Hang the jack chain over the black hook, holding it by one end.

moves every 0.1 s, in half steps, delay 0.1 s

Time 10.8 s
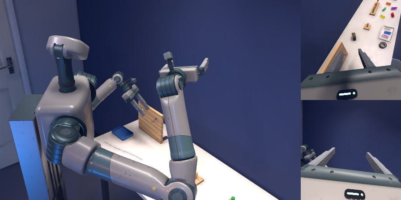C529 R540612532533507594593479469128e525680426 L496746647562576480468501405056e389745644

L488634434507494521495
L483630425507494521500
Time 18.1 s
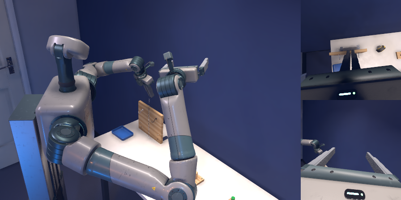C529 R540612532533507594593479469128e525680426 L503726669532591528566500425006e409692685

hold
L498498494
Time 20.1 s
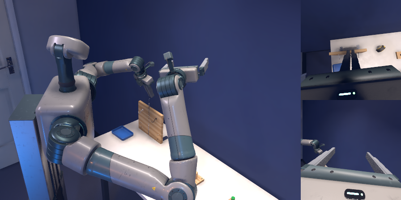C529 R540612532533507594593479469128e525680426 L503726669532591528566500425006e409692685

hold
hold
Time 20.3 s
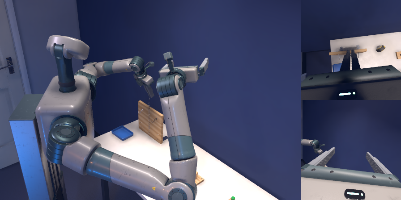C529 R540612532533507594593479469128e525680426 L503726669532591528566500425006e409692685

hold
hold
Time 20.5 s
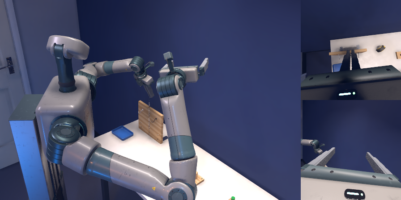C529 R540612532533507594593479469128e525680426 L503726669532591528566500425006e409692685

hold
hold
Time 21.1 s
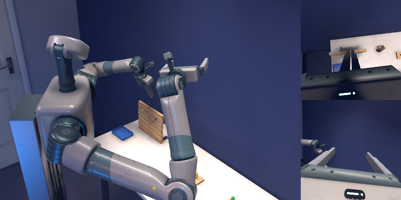C529 R540612532533507594593479469128e525680426 L503726669532591528566500425006e409692685

hold
hold
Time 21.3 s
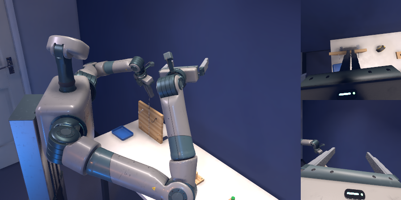C529 R540612532533507594593479469128e525680426 L503726669532591528566500425006e409692685

hold
hold
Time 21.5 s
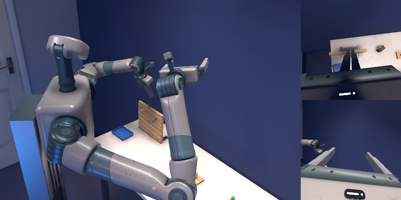C529 R540612532533507594593479469128e525680426 L503726669532591528566500425006e409692685

hold
hold
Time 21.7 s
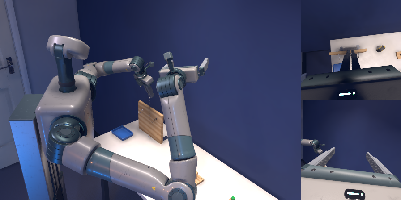C529 R540612532533507594593479469128e525680426 L503726669532591528566500425006e409692685

Le509512497
Le515526493
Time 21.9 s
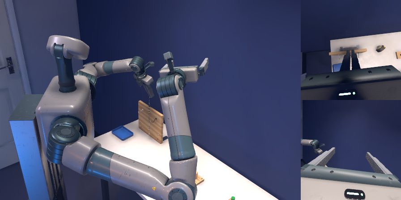C529 R540612532533507594593479469128e525680426 L503726669532591528566500425006e409692685

Le517542488
Le521544487
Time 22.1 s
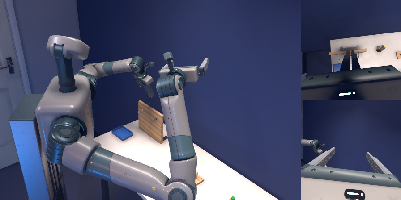C529 R540612532533507594593479469128e525680426 L503726669532591528566500425006e410693685

Le522550484
Le525554481
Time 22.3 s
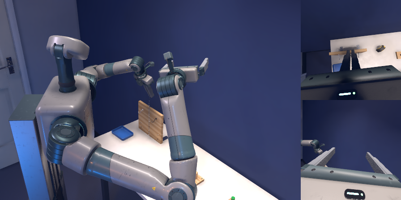C529 R540612532533507594593479469128e525680426 L503726669532591528566500425006e411697684

L500500494
L505502490
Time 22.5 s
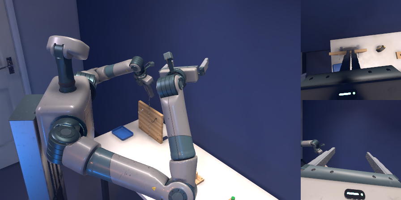C529 R540612532533507594593479469128e525680426 L503726669532591528566500425006e412701682

L514508478e517472511
L528516463e524430526
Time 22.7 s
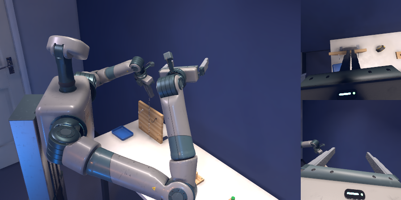C529 R540612532533507594593479469128e525680426 L504726669532591528566500425006e414704681

L535522448e534412531
L536526439500500500500
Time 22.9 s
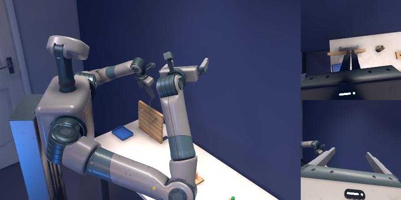C529 R540612532533507594593479469128e525680426 L506727667532591528566500425006e415700683

L533526434
L528526433e561472507
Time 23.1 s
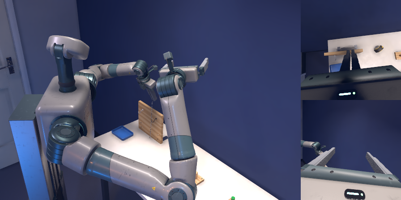C529 R540612532533507594593479469128e525680426 L509729663531590529566501425006e418693685

L527530425e573524490
L527536417e581552479
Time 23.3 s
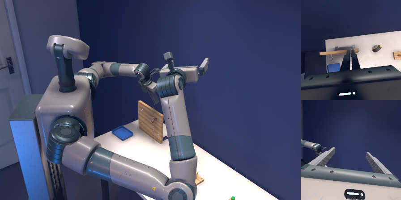C529 R540612532533507594593479469128e525680426 L511732658531590529566501425006e423689686

L528550408e588560472
L527562404e587554470
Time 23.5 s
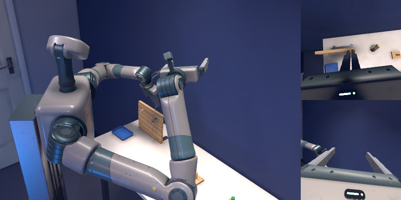C529 R540612532533507594593479469128e525680426 L513734652531591529566501425006e428692685

L522578410e570558470
L517590418e555572462
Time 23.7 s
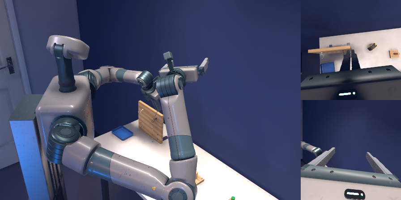C529 R540612532533507594593479469128e525680426 L516739645531591529566501425006e435697683

L507602434
L500612449
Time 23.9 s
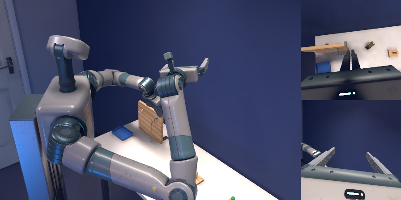C529 R540612532533507594593479469128e525680426 L517746638531591529566501425006e440702680

L493618467
L487620481
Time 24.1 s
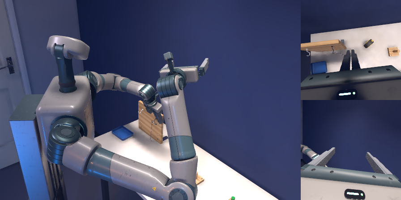C529 R540612532533507594593479469128e525680426 L518754634531591528566501425006e441708678

L480618498
L477612512
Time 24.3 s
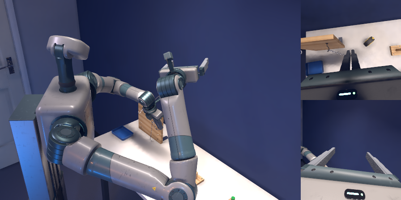C529 R540612532533507594593479469128e525680426 L517764632531591528566501425006e440712676

L475598525
L477582533
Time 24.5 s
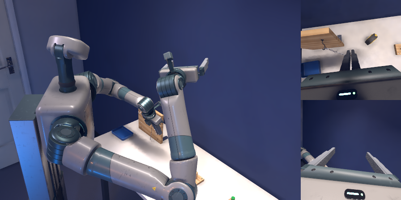C529 R540612532533507594593479469128e525680426 L516773633531591528566501425006e436715675

L477568539
L477558546
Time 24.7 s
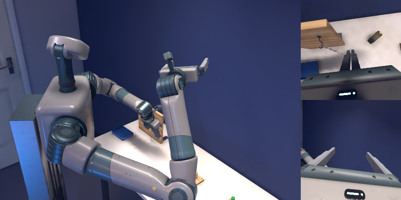C529 R540612532533507594593479469128e525680426 L514780635531591528566500425006e433715676

L479550549
L478544552
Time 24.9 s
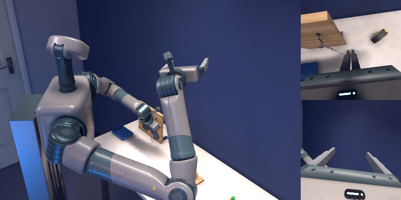C529 R540612532533507594593479469128e525680426 L513785639531591528566501425006e429714677

L480536547
L485526537
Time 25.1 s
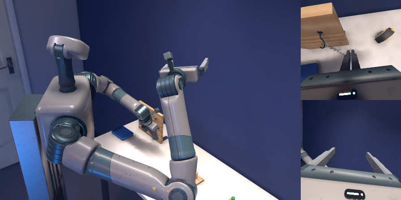C529 R540612532533507594593479469128e525680426 L511789643531591528566500425006e427711678

L491514522
hold
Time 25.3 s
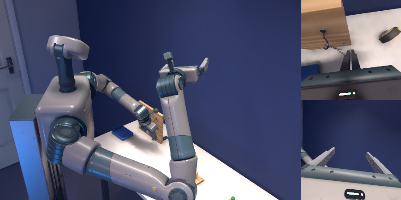C529 R540612532533507594593479469128e525680426 L510792646532591528566500425006e425709679

L497500503
hold
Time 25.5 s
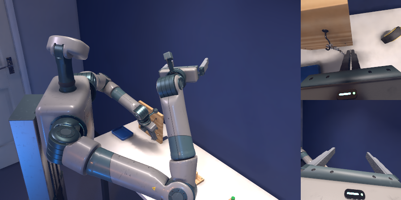C529 R540612532533507594593479469128e525680426 L509793647532591528566500425006e424709679

hold
hold
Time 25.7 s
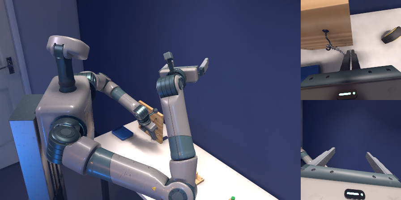C529 R540612532533507594593479469128e525680426 L509793648532591528566500425006e424708680

hold
hold
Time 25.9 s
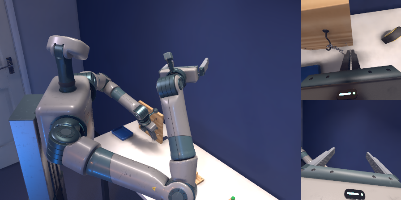C529 R540612532533507594593479469128e525680426 L509793648532591528566500425006e424708680

hold
hold
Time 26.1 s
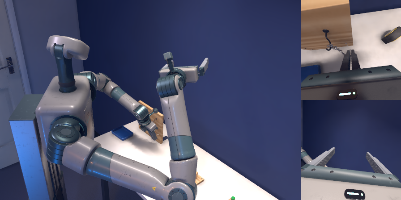C529 R540612532533507594593479469128e525680426 L509793648532591528566500425006e424708680

hold
hold
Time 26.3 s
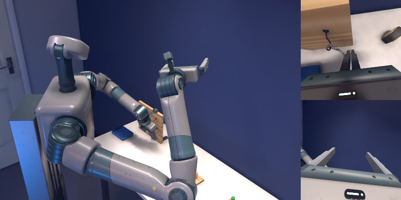C529 R540612532533507594593479469128e525680426 L509793648531591528566500425006e424708680

hold
hold
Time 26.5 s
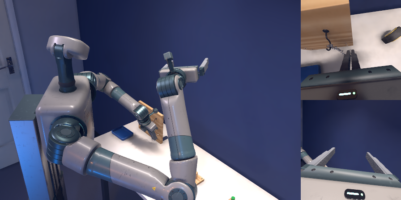C529 R540612532533507594593479469128e525680426 L509793648532591528566500425006e424708680

hold
hold
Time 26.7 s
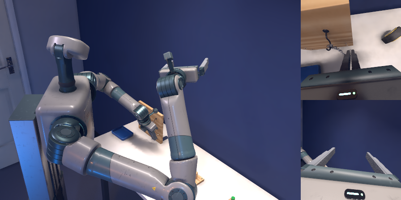C529 R540612532533507594593479469128e525680426 L509793648532591528566500425006e424708680

hold
hold
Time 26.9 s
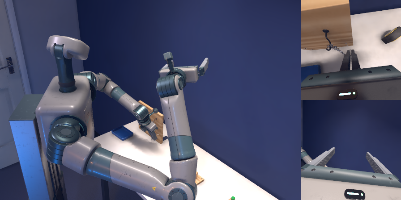C529 R540612532533507594593479469128e525680426 L509793648532591528566500425006e424708680

hold
hold
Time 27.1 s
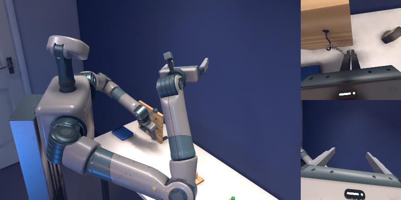C529 R540612532533507594593479469128e525680426 L509793648532591528566500425006e424708680

hold
hold
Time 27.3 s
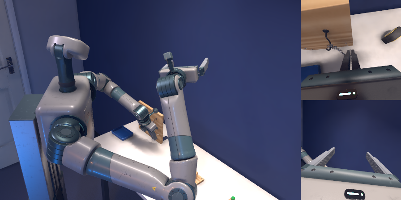C529 R540612532533507594593479469128e525680426 L509793648532591528566500425006e424708680

hold
hold
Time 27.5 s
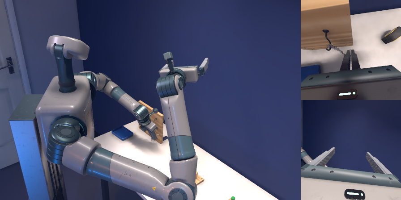C529 R540612532533507594593479469128e525680426 L509793648532591528566500425006e424708680

hold
hold
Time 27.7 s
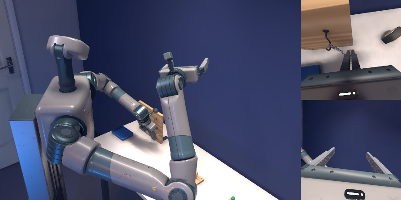C529 R540612532533507594593479469128e525680426 L509793648532591528566500425006e424708680

hold
hold
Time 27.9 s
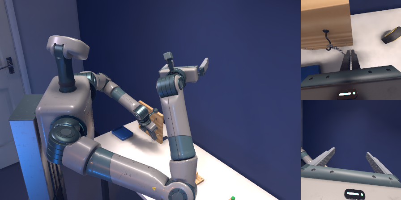C529 R540612532533507594593479469128e525680426 L509793648532591528566500425006e424708680

hold
hold
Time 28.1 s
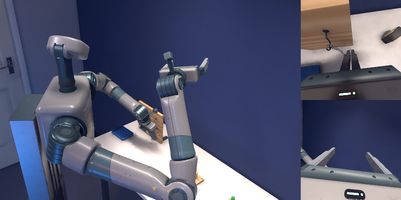C529 R540612532533507594593479469128e525680426 L509793648532591528566500425006e424708680

hold
L497498499500500500519
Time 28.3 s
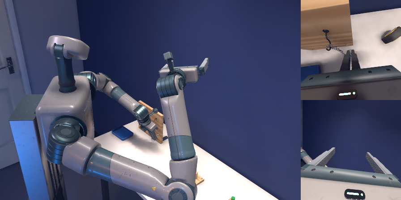C529 R540612532533507594593479469128e525680426 L509793648532591528566500425006e424708680

hold
hold
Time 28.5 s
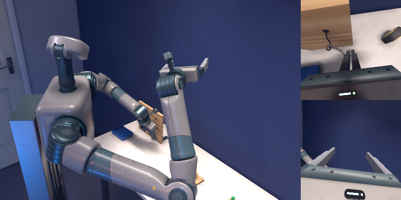C529 R540612532533507594593479469128e525680426 L509793648532591528566500425021e424708680

hold
L497496497
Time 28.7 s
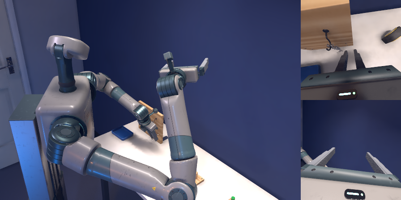C529 R540612532533507594593479469128e525680426 L509793648531591528566500425025e424708680

L492490490
L485480480e503494503
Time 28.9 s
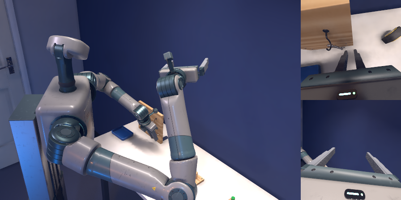C529 R540612532533507594593479469128e525680426 L509793648531591528566500425025e424708680

L474466467e503492503
L469454451500500500528e505496503
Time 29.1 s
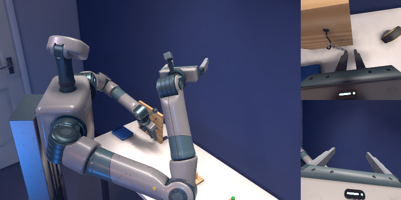C529 R540612532533507594593479469128e525680426 L509792647531591528566500425025e424708680

L472442436e513512494
L480432422500500500540e525530485
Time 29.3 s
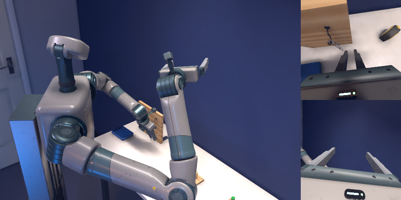C529 R540612532533507594593479469128e525680426 L507789644532591528566500425034e424707680

L493424410500500500537e542550473
L500420405500500500540
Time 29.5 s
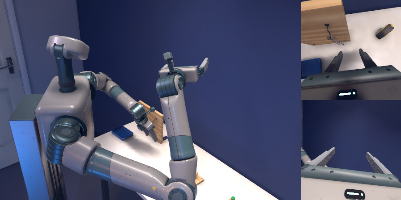C529 R540612532533507594593479469128e525680426 L505784638532591528566500425074e425708680

L506422405500500500528
L505428416500500500514
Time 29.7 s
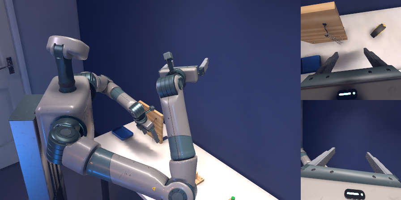C529 R540612532533507594593479469128e525680426 L504778631532591528566500425114e429712677

L505444435e565544461
L502460455e552524474
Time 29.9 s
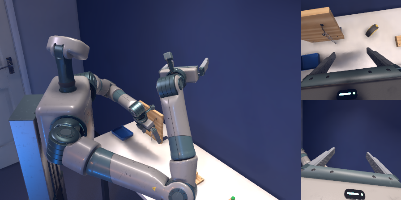C529 R540612532533507594593479469128e525680426 L505772624532591528566500425128e434718674

Le533508487
hold
